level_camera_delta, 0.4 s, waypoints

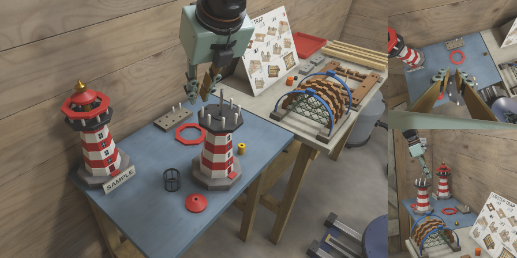R 12 385 606, -14 92 37, 93 0 36, 22. Camera 664, 0 64 77, 100 0 0

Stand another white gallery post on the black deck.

R457578628500474500500
